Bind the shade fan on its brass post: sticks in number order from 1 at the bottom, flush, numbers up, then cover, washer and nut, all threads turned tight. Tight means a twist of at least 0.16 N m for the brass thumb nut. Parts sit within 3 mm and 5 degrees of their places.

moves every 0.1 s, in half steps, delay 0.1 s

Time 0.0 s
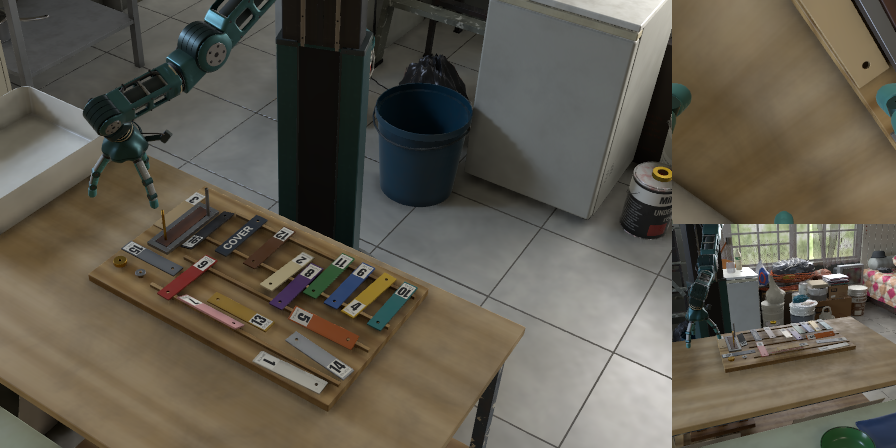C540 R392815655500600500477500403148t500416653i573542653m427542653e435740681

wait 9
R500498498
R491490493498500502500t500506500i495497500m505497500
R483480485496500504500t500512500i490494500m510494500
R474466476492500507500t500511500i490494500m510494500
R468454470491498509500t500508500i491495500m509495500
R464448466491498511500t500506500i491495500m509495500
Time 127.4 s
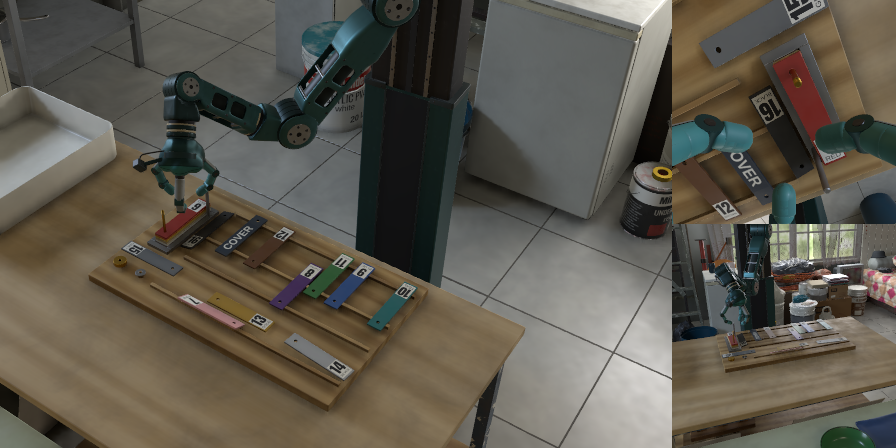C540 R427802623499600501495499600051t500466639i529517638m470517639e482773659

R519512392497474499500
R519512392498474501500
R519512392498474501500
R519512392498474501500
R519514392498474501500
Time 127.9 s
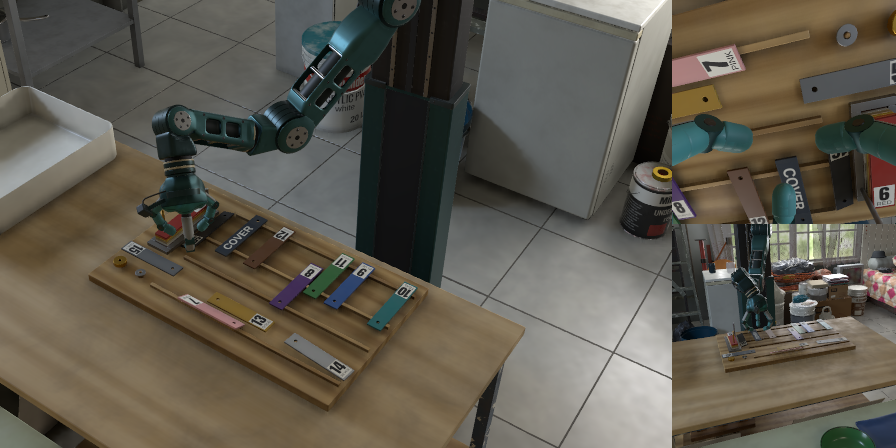C540 R432805595501600500472500596051t500466639i529517638m470517639e480765644

R517526403498476501500
R514538419498480501500
R510546450498488501500
R505542477499494503500
R501528496
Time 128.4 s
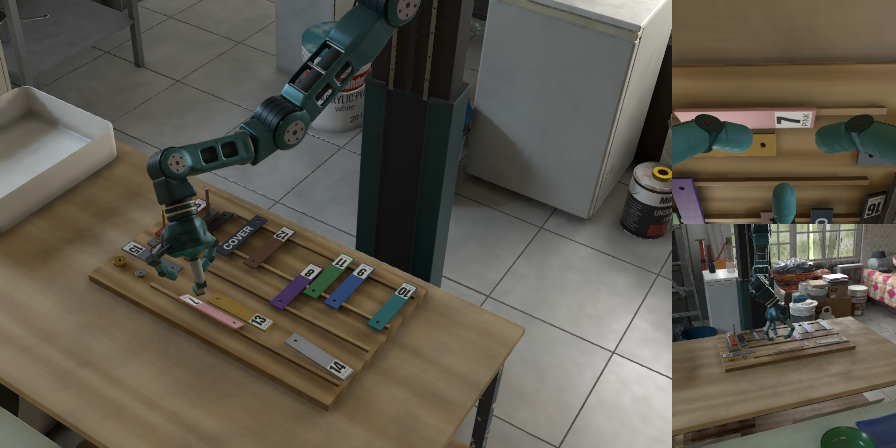C540 R436814575501600500456500590051t500466639i529517638m470517638e478755633

hold
hold
hold
R497512499489500506500
R496526499479500512500
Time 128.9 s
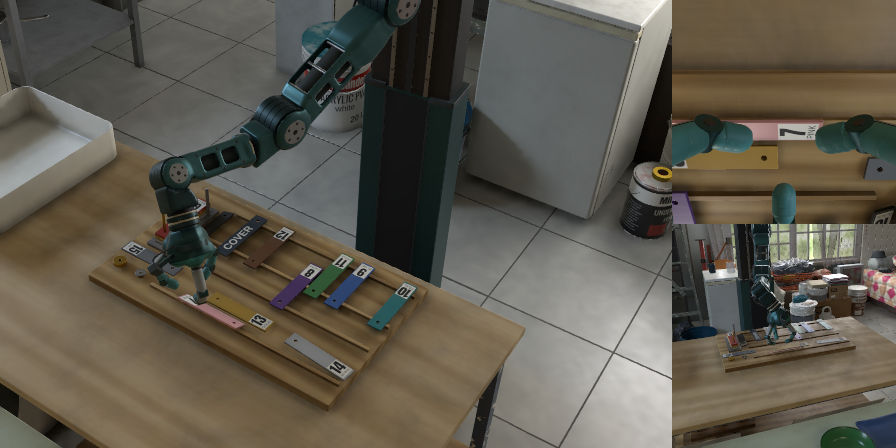C540 R436816574499600499456500590051t500466639i529517638m470517638e479757634

R497534503474500516500
R497532503474500517500
R499532503483500512500
R500534500
R499530498
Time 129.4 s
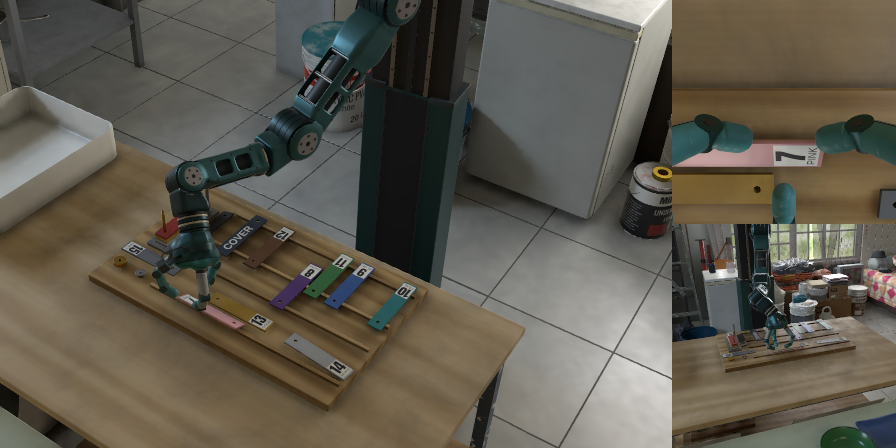C540 R434825574487597481455511589051t500466639i529517638m470517638e485768642

R501526497
R509514495
R519504489
R524500485
R524500483
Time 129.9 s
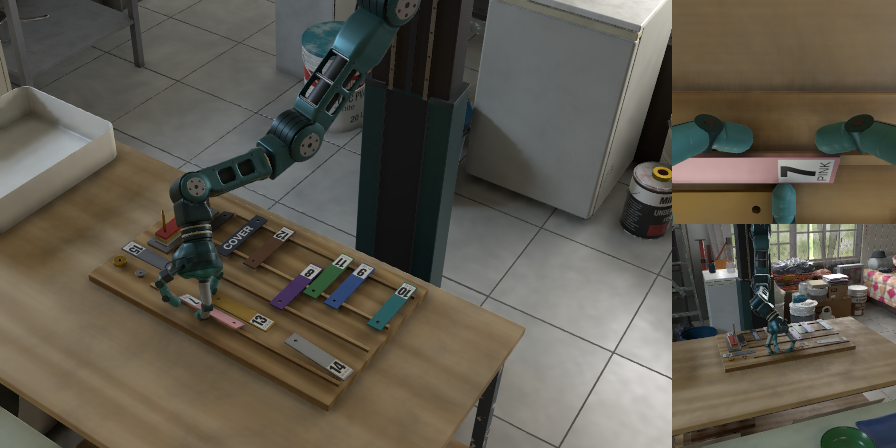C540 R437828572487597481455511588051t500466639i529517638m470517638e487769641

R524502483
R522502484
R514502491
R506504498
R502504499
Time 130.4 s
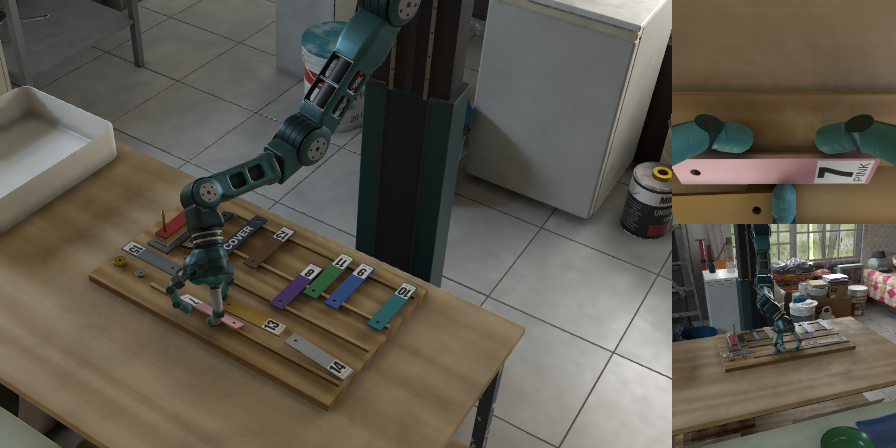C540 R441828569487597481455511589051t500466639i529517638m471517638e489770640

Rt500505498i495497499m505497499
hold
hold
Ri496498499m501499499
Rt500498500
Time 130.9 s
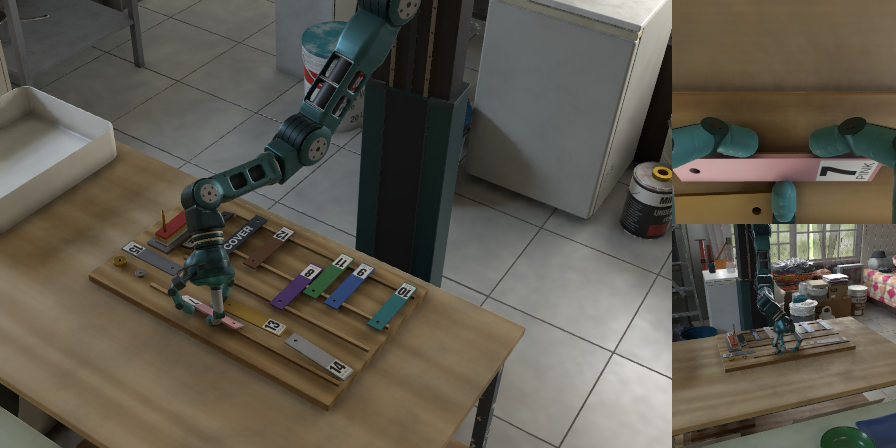C540 R442829569488597481455511589042t500471637i525514637m474515637e489770640

Rt500498501i497498498m504498498
Rt500503498i493496497m508495497
Ri494497498
Rm505497499
Rt500502500
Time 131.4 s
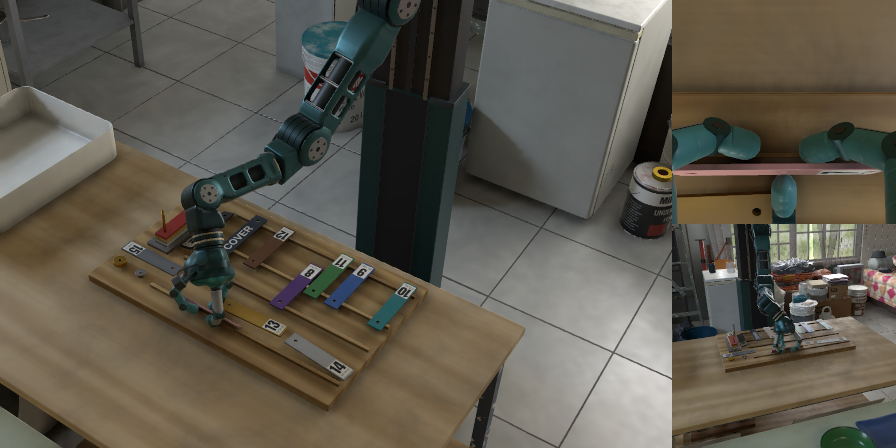C540 R442829569488597481455511589029t500473635i517510634m482510634e489770640

Rt500502501i504503502m496502502
hold
R500496500t500501501m496502502
R500492500
R500486500
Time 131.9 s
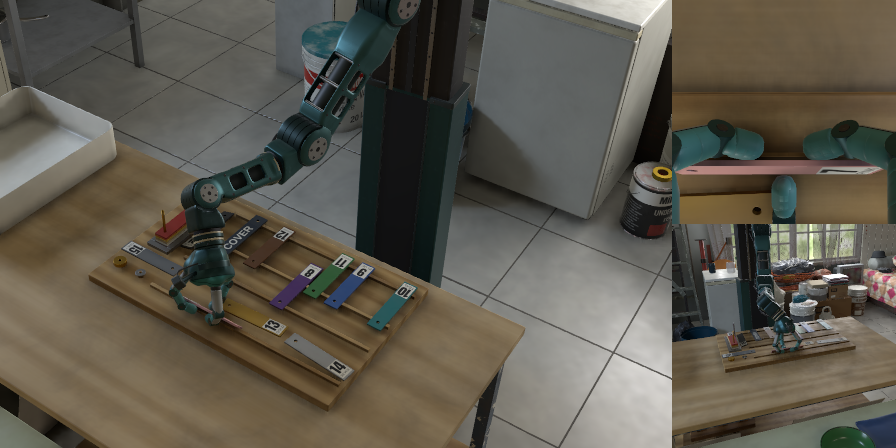C540 R441828569488597481455511589033t500475636i521512636m478513636e489770640

R500482500
R500486500
hold
R501498502
hold
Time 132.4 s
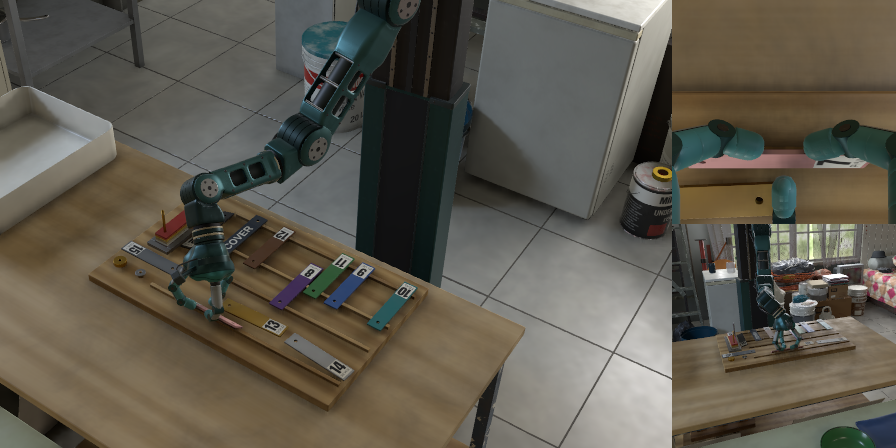C540 R442825569488597481455511589033t500475637i521512636m478513636e489770640

R500500500
hold
R499502498505500496500
R499504496516500490500
R495504493523500486500
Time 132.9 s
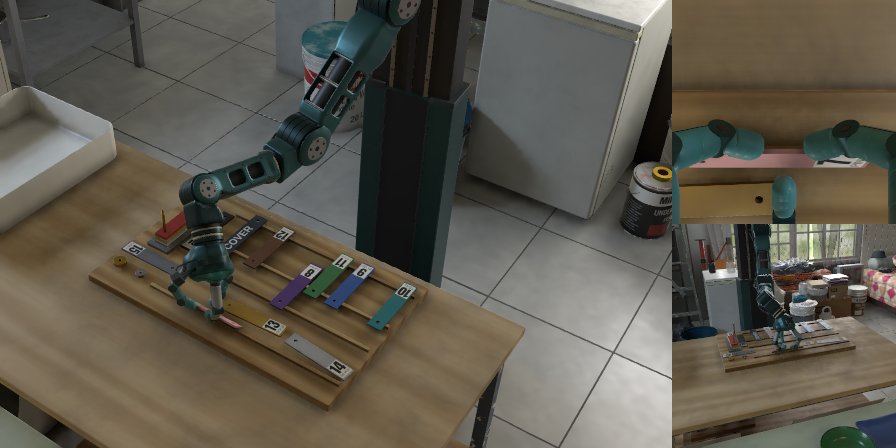C540 R442826569491599486455509589033t500475637i521512636m478513636e487767638

R495504491524500483500
R496502495521500486500t500497500i503502500m497502500
R500498500514500491500t500492502i508505502m493504502
Rt500492502i507504502m493504502
R501498502500500500500
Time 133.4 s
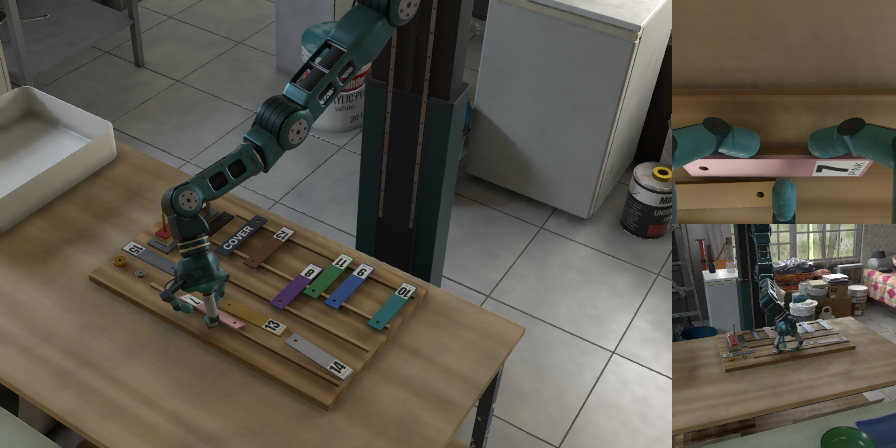C540 R441826569501600500456500590047t500468638i527516638m473516638e479751628

hold
hold
hold
hold
hold
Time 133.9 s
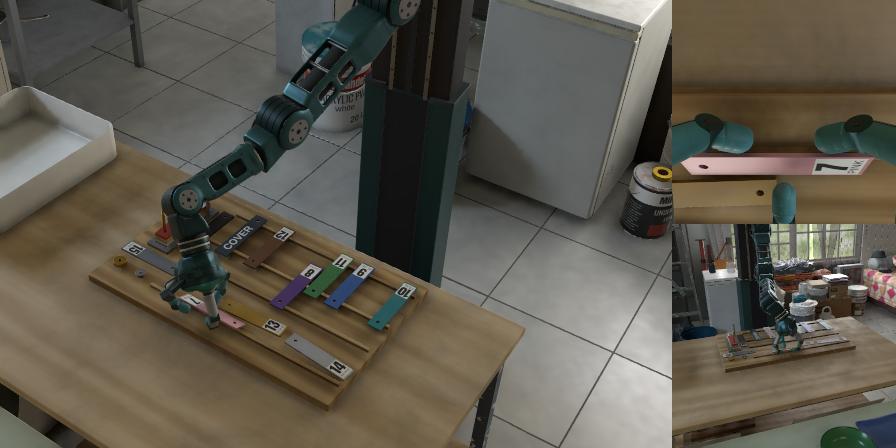C540 R441826569500600500456500590050t500467638i529517638m471517638e479752629

R501500502491500505500t500501499m501500500
R501500504481500513500t500503498i497498499m504498499
R503502509476500515500t500501499i499499500m501499500
R501498510476500515500t500502499i497498499m503498499
R501500508476500517500t500502499i497498498m503498498
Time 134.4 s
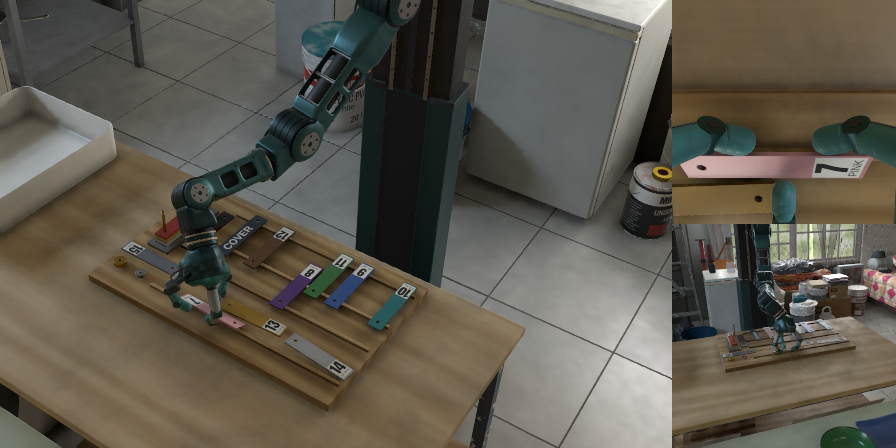C540 R441826569491598485455509589046t500469637i527516638m473516638e487767638

R500500506476500517500
R501506504484500510500t500498500i502501499m498501499
R501512502493500505500
R501512502
R501510504
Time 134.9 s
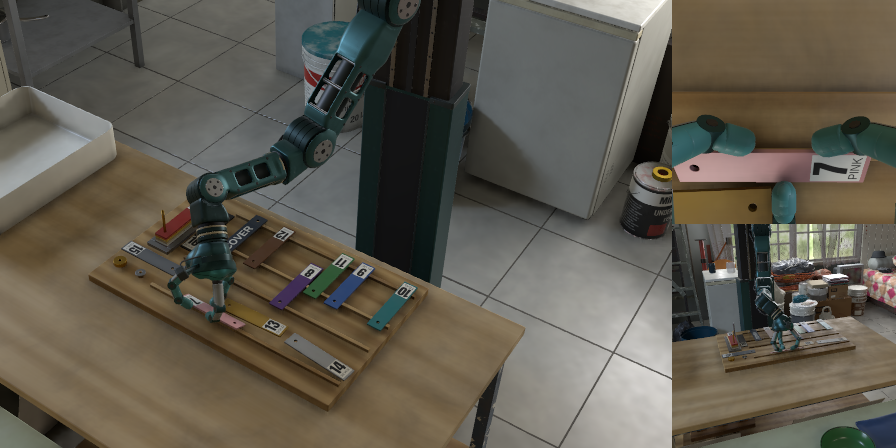C540 R441828570483595474454515587046t500468636i527516636m473515636e492774644

R501506504
hold
Rm498501502
R500504500t500502500i498499500m500500502
Rt500505500i496498500m503498501
